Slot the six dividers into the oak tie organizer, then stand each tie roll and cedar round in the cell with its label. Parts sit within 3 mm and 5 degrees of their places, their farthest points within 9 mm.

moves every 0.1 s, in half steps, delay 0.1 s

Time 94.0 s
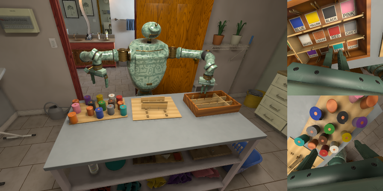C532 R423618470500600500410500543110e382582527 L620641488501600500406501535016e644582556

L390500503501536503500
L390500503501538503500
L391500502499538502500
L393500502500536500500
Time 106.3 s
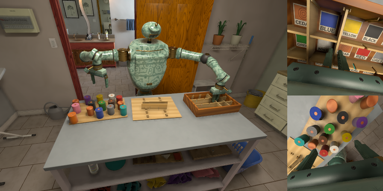C532 R423618470500600500410500543110e382582527 L652656483501600501402501481016e644587554

L476416501500514500500
L447430497500524500500
L415458495502532501500
L398480494502536501500
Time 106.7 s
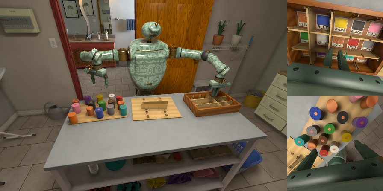C532 R423618470500600500410500543110e382582527 L641642482501600500400501497016e644581554

L395492492500538500500
L395500492500538500500
L396500493501538503500e484492467
L401500493501538503500
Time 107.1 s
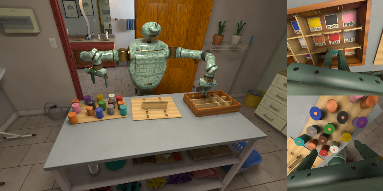C532 R423618470500600500410500543110e382582527 L619641480501600500403500525016e641580549

L405500494500538500500
L406500495500538500500
L407498493499538502500
L407498493499538502500
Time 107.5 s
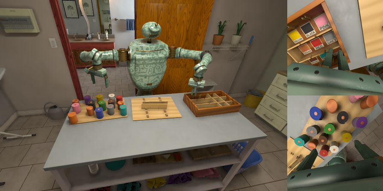C532 R423618470500600500410500543110e382582527 L599641479501600500414500551016e636580541

L407500493500538500500
L406500495502538501500
L409500494502538501500
L407498493500538500500
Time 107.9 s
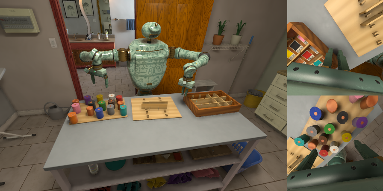C532 R423618470500600500410500543110e382582527 L579642477500600501432500573016e628580530

L407498493499538502500
L405498494499538502500
L403500494500538500500
L401500493500538500500
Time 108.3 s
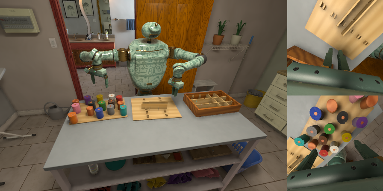C532 R423618470500600500410500543110e382582527 L559641476501600501455500589016e615581520

L396500493499538502500
L395500492499536502500
L401506493498534499500
L417522495498530499500
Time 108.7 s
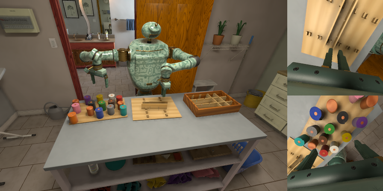C532 R423618470500600500410500543110e382582527 L536642474501600501481499598016e598583511

L438538498499524502500
L462546497499516502500
L483542499499508502500
L496526500
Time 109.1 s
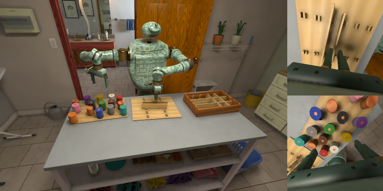C532 R423618470500600500410500543110e382582527 L527651474500600501494499600016e590590509

hold
hold
hold
L502510501498502499500
L502520501
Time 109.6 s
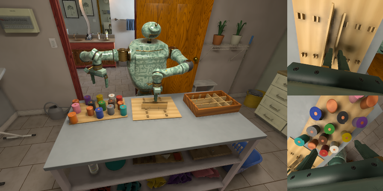C532 R423618470500600500410500543110e382582527 L527652473500600500494500600016e590591509

L501526503
L501526503
L502526501
L500522500
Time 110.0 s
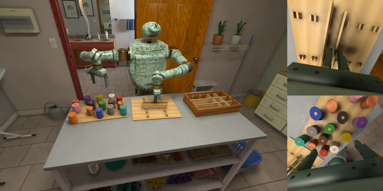C532 R423618470500600500410500543110e382582527 L527658474500600500495500600016e590595509

L500512500
L499504502
hold
hold
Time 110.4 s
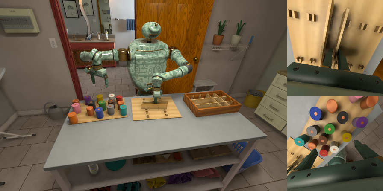C532 R423618470500600500410500543110e382582527 L527660474500600500495500600016e589596510

L500498500500500500484
hold
hold
hold
L501494503
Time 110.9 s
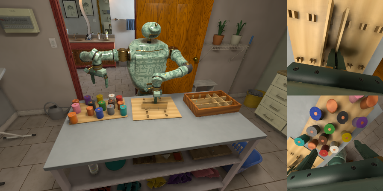C532 R423618470500600500410500543110e382582527 L527660474500600500495500600004e589596510

L501474503
L500450500
L500424500
L504406502500498500500
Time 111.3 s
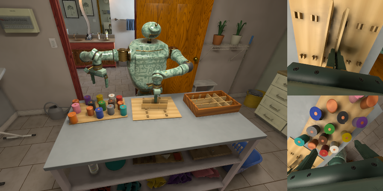C532 R423618470500600500410500543110e382582527 L527650474500600500495500600004e590590509

L524404504501486498500
L549416503501472498500
L572444504501464498500
L589474505503460499500
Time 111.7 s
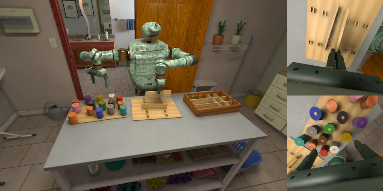C532 R423618470500600500410500543110e382582527 L536634474501600499478501598004e598576511

L595492506503460499500
L593498507501460498500
L588498507501460498500
L586498506501460498500
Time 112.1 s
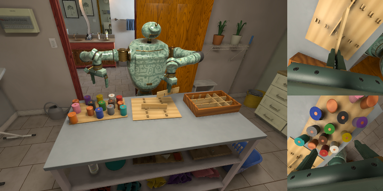C532 R423618470500600500410500543110e382582527 L556632475502600501451500587004e612573519

L585500505501462498500
L583500505501462498500
L582500506503460499500
L582498506503460499500
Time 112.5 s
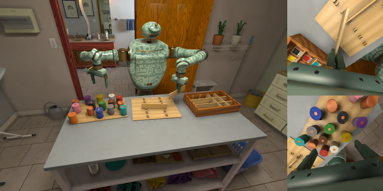C532 R423618470500600500410500543110e382582527 L573633476502600502428500569004e623572527

L580498506501462498500
L580498506501462498500
L582500506501460498500
L582500506503462499500
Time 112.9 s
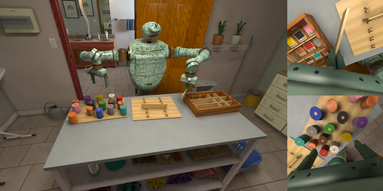C532 R423618470500600500410500543110e382582527 L591633477502600504411500545004e631571535

L580498506503462499500
L583498505501462498500
L586498506501460498500
L588500507502462501500
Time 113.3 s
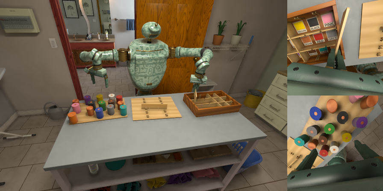C532 R423618470500600500410500543110e382582527 L609633478501600505402500518004e636572542

L591500506502462501500
L593502507501462498500
L585512505501466498500
L572524504500472500500
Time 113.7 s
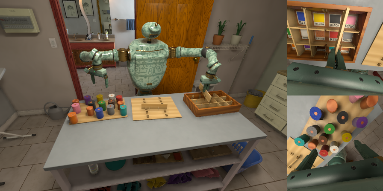C532 R423618470500600500410500543110e382582527 L628634480499600507400500491004e640573547

L549534503500480500500
L525536502501488498500
L508522501
L500506500
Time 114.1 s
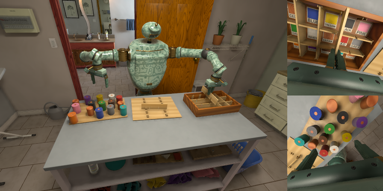C532 R423618470500600500410500543110e382582527 L635641480499600508402500481004e640577548

hold
hold
L499500502
L497504501
L497508501
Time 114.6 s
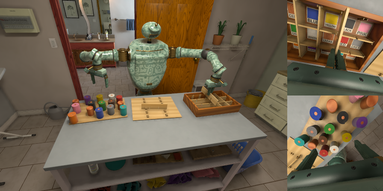C532 R423618470500600500410500543110e382582527 L635641480499600507402501481004e641577548

L497510501
L499510502497500501500
L500508500
L502506496
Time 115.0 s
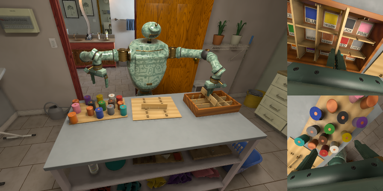C532 R423618470500600500410500543110e382582527 L635643480499600506402500481004e641578548

L502506494
L502506496
L500506500496500498500
L499506502493500497500
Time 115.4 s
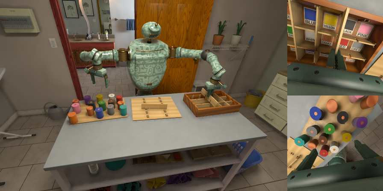C532 R423618470500600500410500543110e382582527 L635645479499600505402500481004e641579548

L498508504492500499500
L498508504494500500500
L501510503
L499510502
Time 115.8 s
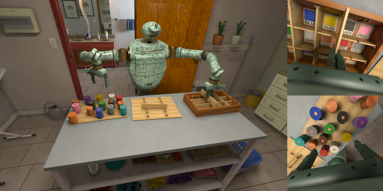C532 R423618470500600500410500543110e382582527 L635647480500600501402500481004e642580550

L499510502
L499510502
L499510502
L500510500
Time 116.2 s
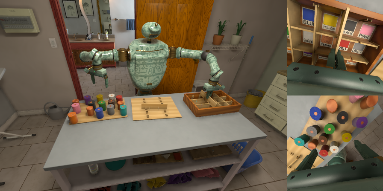C532 R423618470500600500410500543110e382582527 L635649480500600501402500481004e642581550

L500512500
L500512500
L499512502
L499512502
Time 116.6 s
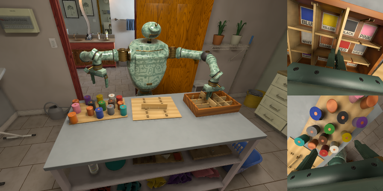C532 R423618470500600500410500543110e382582527 L635652480500600501402500481004e642582550

L499512502
L500512500
L500512500
L500512500
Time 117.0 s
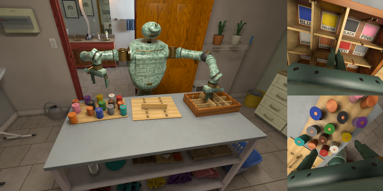C532 R423618470500600500410500543110e382582527 L635654480500600501402500481004e642583550

L500512500
L499512502
L499512502
L499512502
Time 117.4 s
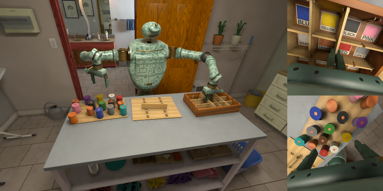C532 R423618470500600500410500543110e382582527 L635657480500600501402500481004e642584550

L500512500
L500512500
L499512502
L499510502
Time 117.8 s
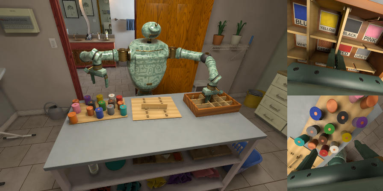C532 R423618470500600500410500543110e382582527 L635659480500600501402500481004e642586549

L500510500
L500508500
hold
hold
L500500500
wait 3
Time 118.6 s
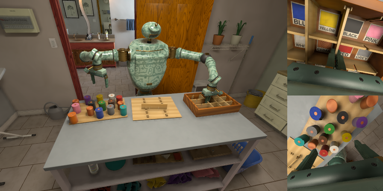C532 R423618470500600500410500543110e382582527 L635660480500600501402500481004e641586549

L500500500500500500512
hold
hold
hold
L499496502
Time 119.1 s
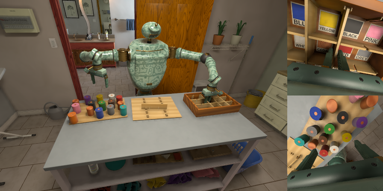C532 R423618470500600500410500543110e382582527 L635661480500600501402500481016e641586549

L499480502
L499458502
L494432500498506499500
L481418499500514500500
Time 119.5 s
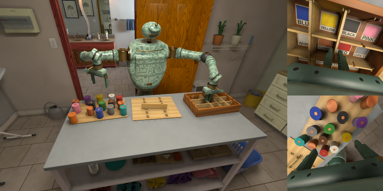C532 R423618470500600500410500543110e382582527 L634652480500600500402500482016e642583550

L452430495500526500500
L424454490500534500500
L410478488502538501500
L408490487502538501500
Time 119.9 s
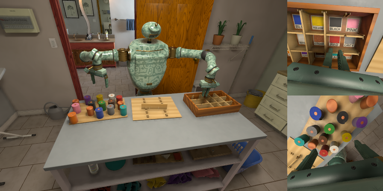C532 R423618470500600500410500543110e382582527 L620642478500600500400500505016e640578547

L411498490500536500500
L411500490500538500500
L413500489500538500500
L418500489500538500500e471496462
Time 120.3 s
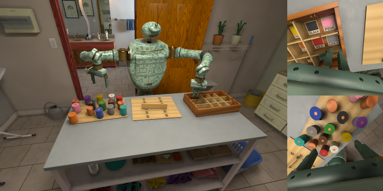C532 R423618470500600500410500543110e382582527 L601641475501600500405500532016e635578539

L420500490500538500500e467492460
L421498491499536502500e465498459
L421498491499536502500
L420500490500538500500
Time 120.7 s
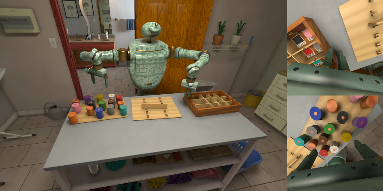C532 R423618470500600500410500543110e382582527 L584641473500600500418500557016e627578530

L420500490500538500500
L420498490500538500500
L421498491500538500500
L420500490499538502500
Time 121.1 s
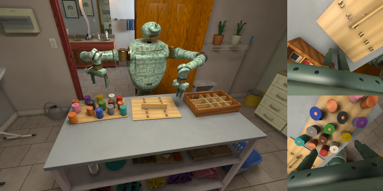C532 R423618470500600500410500543110e382582527 L567641470501600501438500578016e617579521

L418500489499536502500
L418500489500536500500
L413498489500538500500
L413498489499538502500
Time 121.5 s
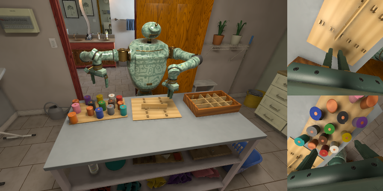C532 R423618470500600500410500543110e382582527 L549641468500600501462499592016e604580514

L411502490499536502500
L409506490498536499500
L418520489498534499500
L438538493498528499500
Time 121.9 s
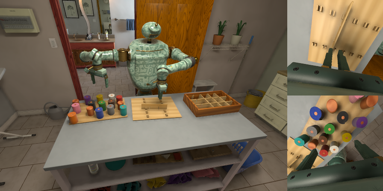C532 R423618470500600500410500543110e382582527 L530643465501600501487499599016e588584508

L463546495499518502500
L484542497499510502500
L496524498
L499508502
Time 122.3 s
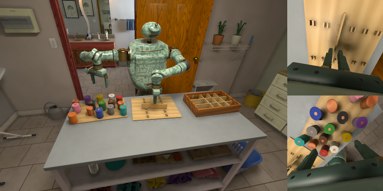C532 R423618470500600500410500543110e382582527 L525652465500600501497499600016e583590508

hold
hold
L502510501500502500500
L502522501
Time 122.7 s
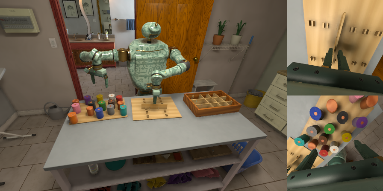C532 R423618470500600500410500543110e382582527 L525653465500600500497500600016e583591508

L502528501
L502526501
L499526502
L500522500
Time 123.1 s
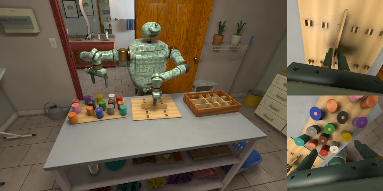C532 R423618470500600500410500543110e382582527 L525659465500600501498499600016e582595508

L500512500
L499504502
hold
hold
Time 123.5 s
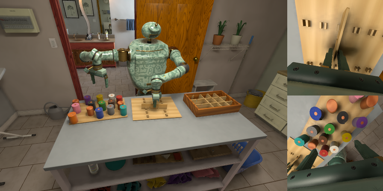C532 R423618470500600500410500543110e382582527 L525660465500600501498499600016e582596508

L502498501498500499484
hold
L502498501500500500500
hold
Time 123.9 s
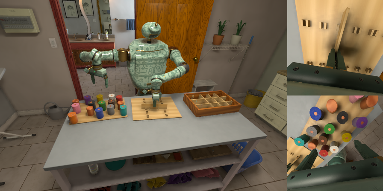C532 R423618470500600500410500543110e382582527 L525660465500600500498500600004e582596508

L500494500
L499474502
L499450502
L500424500
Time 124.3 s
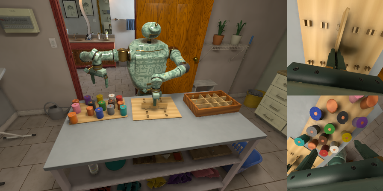C532 R423618470500600500410500543110e382582527 L525655465500600500498500600004e583593508

L504406502500498500500
L518404503501486498500
L539418506501472498500
L560444508503464499500
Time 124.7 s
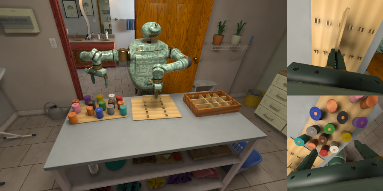C532 R423618470500600500410500543110e382582527 L529636465501600500487500599004e587580508

L574470510503460499500
L580488512501460498500
L578496511501460498500
L576500510501460498500
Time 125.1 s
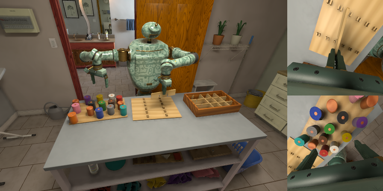C532 R423618470500600500410500543110e382582527 L545633467501600501459500591004e600575513

L574500510501460498500
L571500511503462499500
L571498511503462499500
L570498510501462498500
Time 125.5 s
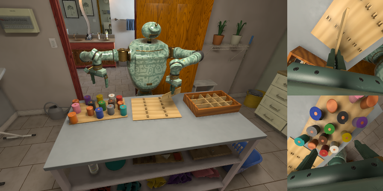C532 R423618470500600500410500543110e382582527 L560633469502600502435500576004e611572518

L570500510501460498500
L570500510501462498500
L568498509500462500500
L568498509502462501500
